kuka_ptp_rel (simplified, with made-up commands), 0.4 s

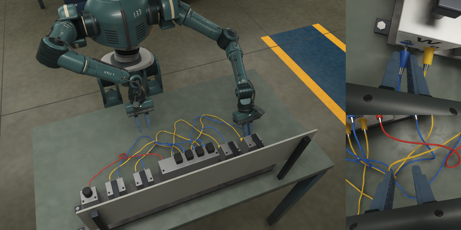R joints 110 13 -126 108 66 -58 105, 490 -40 145, 50 0 -86, 0 -100 0, 28. L joints 56 51 -65 70 61 -53 20, 618 403 54, 49 2 -87, 1 -100 -1, 13. Torso joints 483. Base. Camera 1151 -148 1056, -59 21 -78, 34 94 0

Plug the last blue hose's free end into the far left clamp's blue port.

R: PTP_REL {A1 -0.19, A2 -0.12, A3 -0.03, A4 -0.52, A5 0.23, A6 0.17, A7 -0.41}
L: PTP_REL {A1 1.51, A2 -3.51, A3 0.28, A4 -6.02, A5 0.94, A6 0.11, A7 -3.35}
L: GRIP(0.2)
SET_base({forward -0.3, left 0.0, turn_left 0.04})
